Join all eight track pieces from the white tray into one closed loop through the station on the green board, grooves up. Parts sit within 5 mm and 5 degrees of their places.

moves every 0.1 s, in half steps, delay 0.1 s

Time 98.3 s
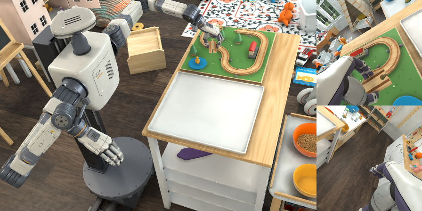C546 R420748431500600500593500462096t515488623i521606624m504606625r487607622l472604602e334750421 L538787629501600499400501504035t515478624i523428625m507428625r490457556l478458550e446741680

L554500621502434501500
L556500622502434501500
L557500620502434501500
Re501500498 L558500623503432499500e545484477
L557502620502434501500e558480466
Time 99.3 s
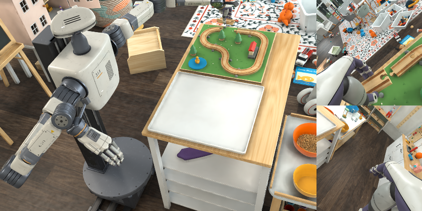C546 R420748431500600500593500462096t515488623i521606624m504606625r487607622l472604602e335750421 L564792688501600500454500411035t516478624i523428625m507428625r490457556l478458550e467736667

L513574516
L505546504
L502518501
L500502500
hold
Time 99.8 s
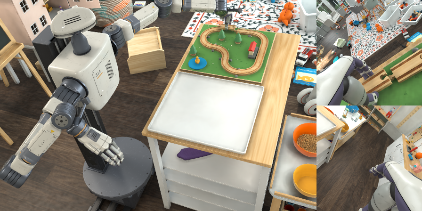C546 R420748431500600500593500462096t515488623i521606624m504606625r487607622l472604602e335750421 L566804692501600501463501407035t516478624i523428625m507428625r490457556l478458550e474740661

hold
hold
L511502494
L521502491
L519502490
hold
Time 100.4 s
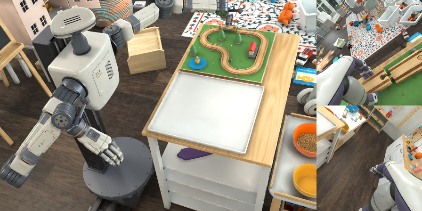C546 R420748431500600500593500462096t515488623i521606624m504606625r487607622l472604602e335750421 L568804691501600501462501407035t516478624i523428625m507428625r490457556l478458550e476741658

hold
hold
hold
hold
L501500498498502495500
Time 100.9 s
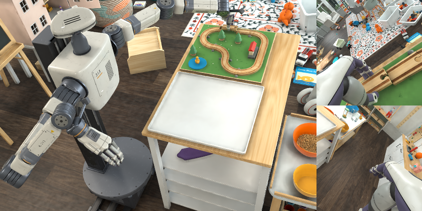C546 R420748431500600500593500462096t515488623i521606624m504606625r487607622l472604602e335750421 L569804691501600501462501407035t516478624i523428625m507428625r490457556l478458550e477741657

L499500497496504488500
L498502499
L498504499498502495500
L500506500
hold
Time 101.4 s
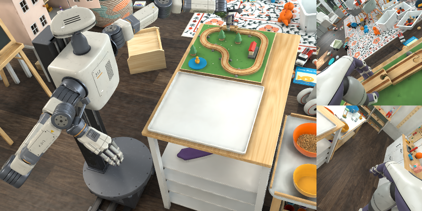C546 R420748431500600500593500462096t515488623i521606624m504606625r487607622l472604602e335750421 L569805690507600499461502408035t516478624i523428625m507428625r490457556l478458550e474741661

L497502501
L496500500
L497500503
L497502501
hold
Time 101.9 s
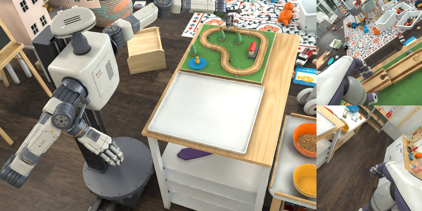C546 R420748431500600500593500462096t515488623i521606624m504606625r487607622l472604602e335750421 L569805691507600499460502408035t516478624i523428625m507428625r490457556l478458550e473741661

L498502499
hold
L502500501
L503502499t500483496i500509498m499508498
hold
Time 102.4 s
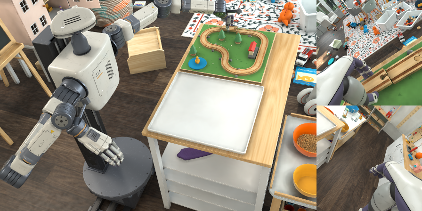C546 R420748431500600500593500462096t515488623i521606624m504606625r487607622l472604602e335750421 L568806691507600499461502408035t516478624i523428625m507428625r490457556l478458550e473741662

L500502500
L499500502500498500500
hold
L499500502
hold
hold
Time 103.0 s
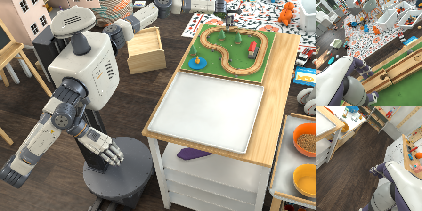C546 R420748431500600500593500462096t515488623i521606624m504606625r487607622l472604602e335750421 L568806691507600499461501408035t515478624i524428625m506428625r490457556l478458550e474741661

hold
L499500502502498501500
L499502502503496503500
L499502502503496503500t502483496
L500502500502498505500
L503502499
hold
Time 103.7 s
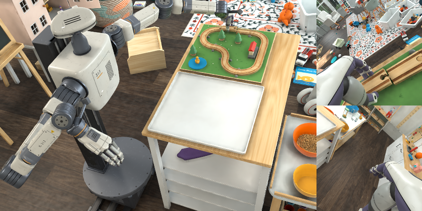C546 R420748431500600500593500462096t515488623i521606624m504606625r487607622l472604602e335750421 L568807691505600501463502407035t515478624i524428625m506428625r490457556l478458550e475742660

L503500499
L503500499501500503500
hold
L503502499
hold
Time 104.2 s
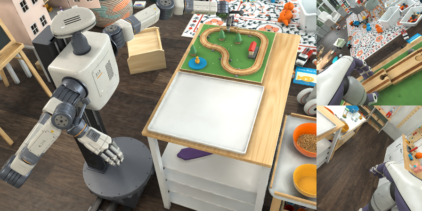C546 R420748431500600500593500462096t515488623i521606624m504606625r487607622l472604602e335750421 L569807691503600501463502407035t515478624i524428625m506428625r490457556l478458550e477742658

L500500500501500503500
L500502500
L500506500501500503500
L499510502501500503500
L499510502
